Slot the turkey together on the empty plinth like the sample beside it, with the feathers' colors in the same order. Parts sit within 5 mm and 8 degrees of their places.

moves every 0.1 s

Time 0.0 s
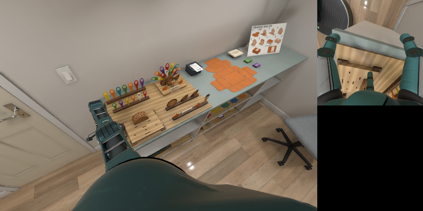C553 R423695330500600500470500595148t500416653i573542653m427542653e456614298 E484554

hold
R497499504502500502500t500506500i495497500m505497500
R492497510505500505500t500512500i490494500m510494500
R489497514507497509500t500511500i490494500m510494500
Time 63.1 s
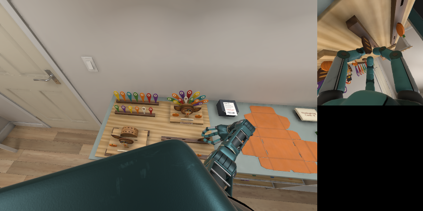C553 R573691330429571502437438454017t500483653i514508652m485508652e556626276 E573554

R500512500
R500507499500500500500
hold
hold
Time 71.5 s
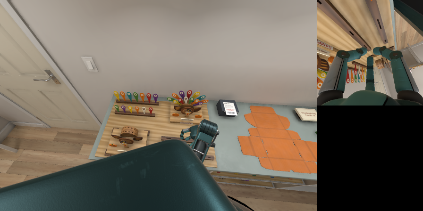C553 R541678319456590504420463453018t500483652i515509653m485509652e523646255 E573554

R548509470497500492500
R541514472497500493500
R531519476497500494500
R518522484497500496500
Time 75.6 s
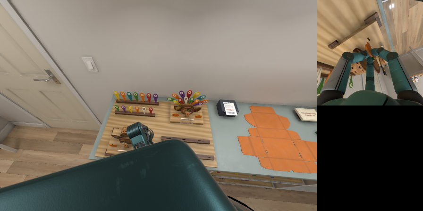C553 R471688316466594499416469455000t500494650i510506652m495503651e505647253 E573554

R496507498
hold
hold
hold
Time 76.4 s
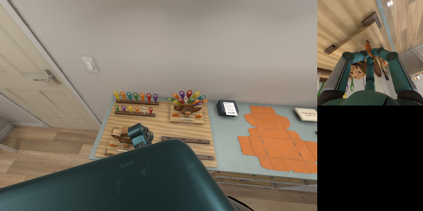C553 R470692316463593498415466460000t500494650i510506652m495503651e505647253 E573554

R501507500
R500505500
R500503500
hold
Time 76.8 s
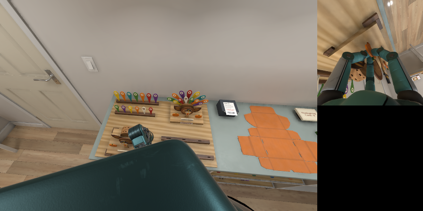C553 R470694316463593498415466460000t500494650i510506652m495503651e505647253 E573554

hold
hold
R500504500
R500508500
R500509500
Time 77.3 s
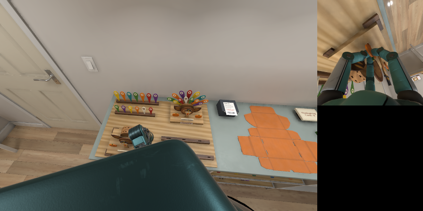C553 R470695316463593498415466460000t500494650i510506652m495503651e506647252 E573554

R500507500
R500504500
R500502500
hold
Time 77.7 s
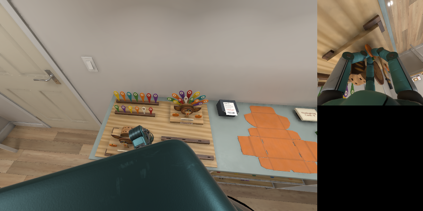C553 R470697316463593498415466460000t500494650i510506652m495503651e506647252 E573554

hold
R500501500t500525482i464479467m531482469
R500500500t500511492i479488484m516491485
Rt500494500i499499497m496502498
R500499500t500487502i507504500m489507501
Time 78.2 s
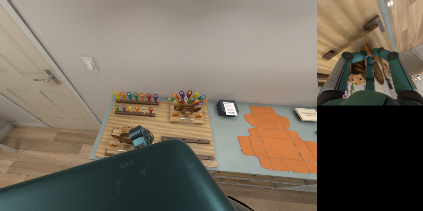C553 R470697316463593498415466460001t500492650i510506652m494503650e506647252 E573554

R500495500t500486503i508504501m488507503
R500490500t500488503i507504501m488507503
R498482503500499500500t500497501i503502501m496503502
R496475507500498501500t500501500m499500500
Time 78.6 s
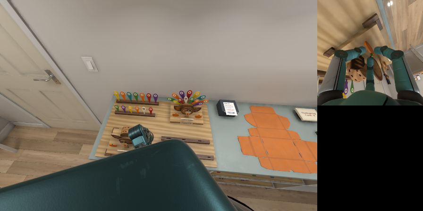C553 R470693317463593498415466459026t500478653i518510653m482511653e505647253 E573554

R491471515501493503500i499499500
R486469524503488504500
R482468534505483506500m501499500
R479468543507480507500
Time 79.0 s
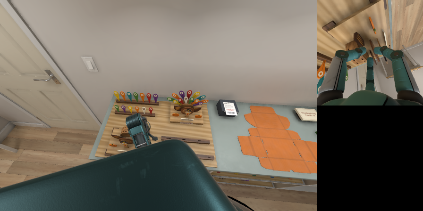C553 R464679327458591495426463444023t500480653i517510653m483510653e501643263 E573554

R480468547509479507500
R481467547510479506500
R483467547512480506500
R485466547513481505500
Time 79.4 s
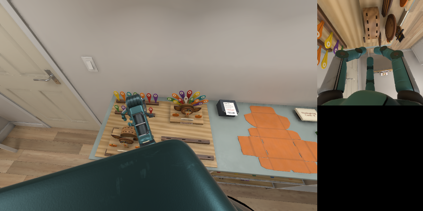C553 R455665347451587493452467419022t500480653i517510653m483510653e496635280 E573554

R489464546514482505500
R490462546514483505500
R493462544515486504500
R495462541515488503500
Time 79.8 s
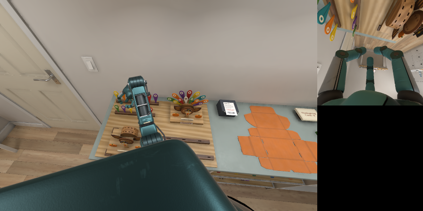C553 R450648367447585498477483404022t500480653i517510653m483510653e495623294 E573554

R497466534513490503500
R498471528511492502500
R499477521509495501500
R499483515507497501500
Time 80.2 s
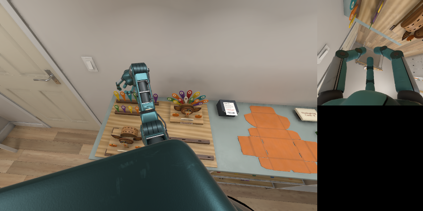C553 R448635381444583505490499400022t500480653i517510653m483510653e495614302 E573554

R500491508504498501500
hold
hold
hold
R500501500
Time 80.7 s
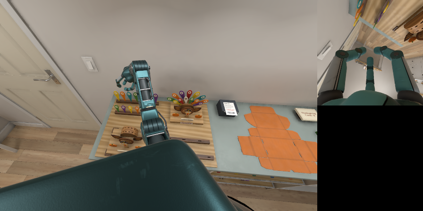C553 R448633383443582507492502400022t500480653i517510653m483510653e495613303 E573554

R500505500e500506500
R500511499e500512500
R500516499e500517500
R500521500e500520500
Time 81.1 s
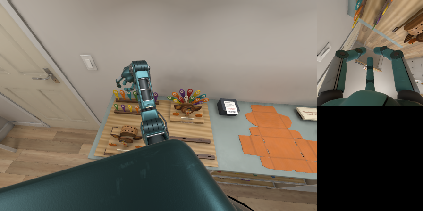C553 R448633383443582507492502400022t500480653i517510653m483510653e495614303 E573554

R500526500e500523499
R500525500e500523499
R500524500e500522499
R500520500e500520500
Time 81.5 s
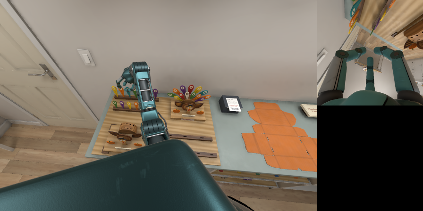C553 R448635383443582507492502400022t500480653i517510653m483510653e495613303 E573554

R500519499e500520500
R500519500e500520500
R500521500e500521500
R500521500e500521500
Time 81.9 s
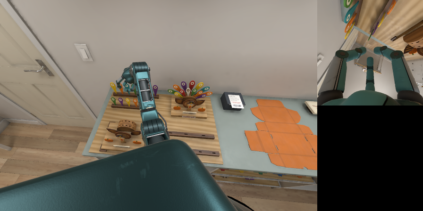C553 R448635383443582507492502400022t500480653i517510653m483510653e495613303 E573554

R500519500e500521500
R500520500e500521500
R500521499e500521500
R500521499e500521499
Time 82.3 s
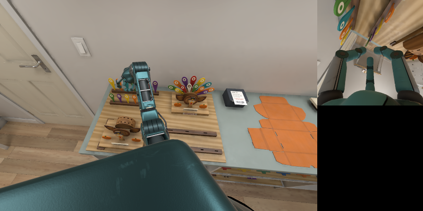C553 R448635383443582507492502400022t500480653i517510653m483510653e495613303 E573554

R500520500e500520500
R500519500e500520500
R500519500e500520500
R500519500e500520500
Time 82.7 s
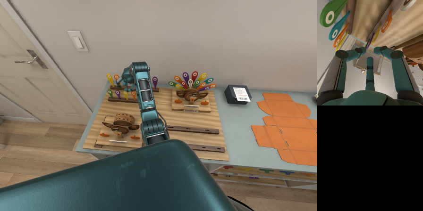C553 R448635383443582507492502400022t500480653i517510653m483510653e495615303 E573554

R500516500e500519501
R500510500e500514501
R500504500e500507501
hold
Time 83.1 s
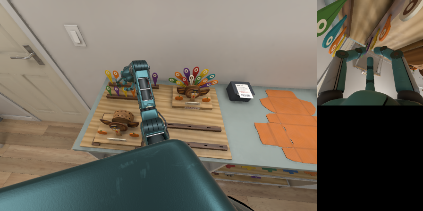C553 R448633383443582507492502400022t500480653i517510653m483510653e495613303 E573554

hold
R500509499
R500518499
R500518499
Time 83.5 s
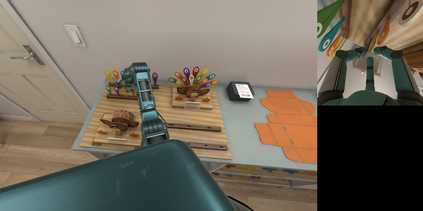C553 R448637383443582506492502400022t500480653i517510653m483510653e495614302 E573554

R500513499
R501507499
hold
R500500500
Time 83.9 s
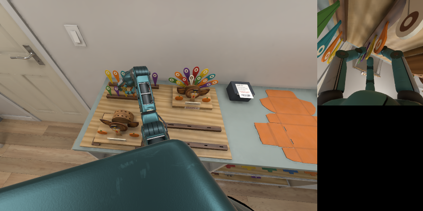C553 R448640382443582506492502400022t500480653i517510653m483510653e496616301 E573554

hold
Rt500503500i497498500m503498500
R500501500t500506500i495497500m505497500
hold
Rt500506500i495497500m505497500
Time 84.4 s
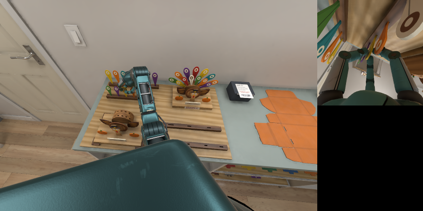C553 R448640382443582507492502400012t500486653i513507653m488507653e496616301 E573554

Rt500506500i495497500m505497500
Rt500506500i495497500m505497500
Rt500500499i494497499m501499499
R500499500i493496499
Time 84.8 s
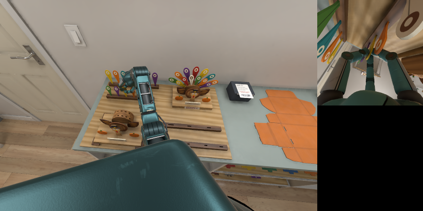C553 R448640382443582507492502400006t500487654i509505654m490506653e496616301 E573554

R500496500t500515492i483490489m517490489
R500492500t500528484i472484476m530483476
R500488500t500536475i465480463m537479465
R500484500i465480463m535480465
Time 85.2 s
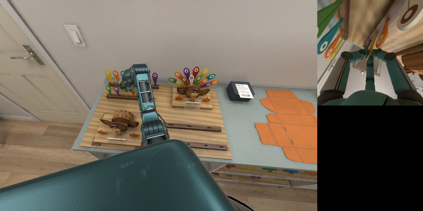C553 R448636382443582506492502400000t500489653i505503652m495503651e495615302 E573554

R499482500
R493485496498500496500t500534476
R484491491496499492500
R474499485494498487500
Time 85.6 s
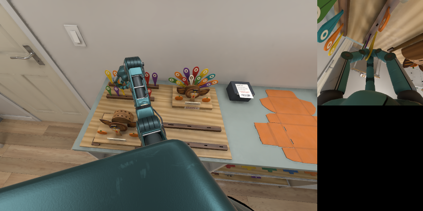C553 R443631380450587503493499400000t500489653i505503652m495503651e491610304 E573554

R466507479493498483500
R461510470493498478500
R460509462494498474500
R462505457496498472500
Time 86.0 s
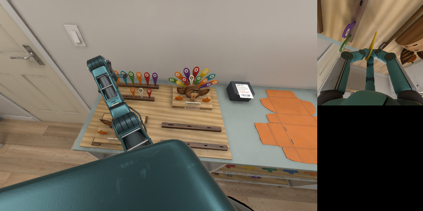C553 R428635365483598493494492400000t500489653i505503652m495503651e474602301 E573554

R465500454498499472500
R471495454501499474500
R478491456503498477500
R486491462504499480500
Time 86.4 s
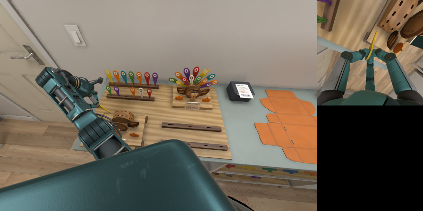C553 R418633345521598496494497400000t500489653i505503652m495503651e455594290 E573554

R493493469505499484500
R500498480503499490500
R505503488501500495500
R505503495
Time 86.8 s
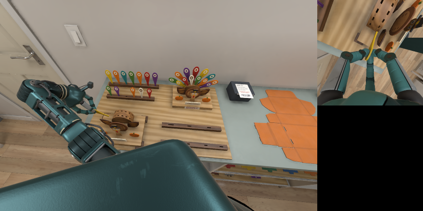C553 R419632337534594501494503400000t500489653i505503652m495503651e450596282 E573554

hold
hold
hold
R505501500
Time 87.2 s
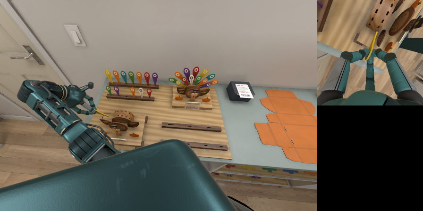C553 R419632337534594500494502400000t500489653i505503652m495503651e450596282 E573554

R510502500
R510503500
R507503500
R506504499
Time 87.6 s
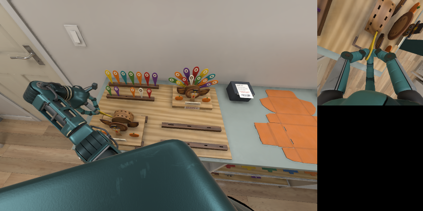C553 R423634337533594500494502400000t500489653i505503652m495503651e452601282 E573554

R504503499
R503502500
hold
hold
R506505499500500499500
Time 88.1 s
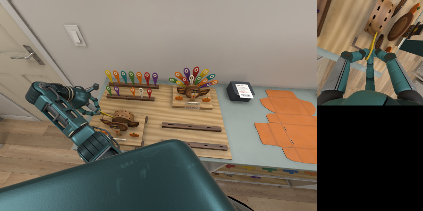C553 R424634337534594500494502400000t500489653i505503652m495503650e453602282 E573554

R510508499
R512509499499499499500
R511507499
R507504500
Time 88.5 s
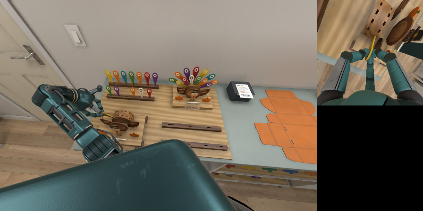C553 R427637337535594500496502400000t500489653i505503652m495503650e456607281 E573554

R503502500
hold
hold
Rt500519490i480488485m520489486
R500500500t500499500i499500500m501500500
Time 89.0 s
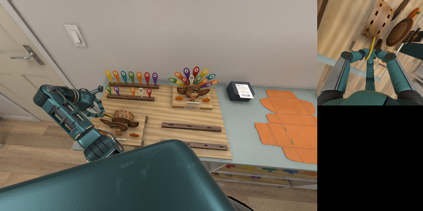C553 R428637337535594500495502400000t500489653i506503652m494503651e456607281 E573554

Ri501500500m499500500
R500500500t500499500i501501500m499501500
R497498500t500499499i501501499m499501499
R493494501t500498499i502501499m498501499
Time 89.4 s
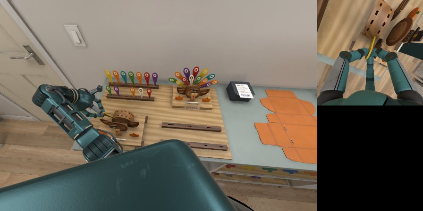C553 R427637337535594500495502400005t500486653i508505653m492504651e455606281 E573554

R492485504t500493499i509505499m492505500
R494476507500501501500t500493499i511506499m490506501
R504472516499501504500t500497500i507504501m493504502
R515472526497500506500
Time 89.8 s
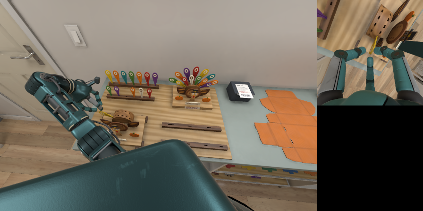C553 R426628341533595499495501400022t500479652i517510652m484509652e454599285 E573554

R529479536497500508500i500500501
R540488542497501509500
R547497541498501510500
R550501539499500511500
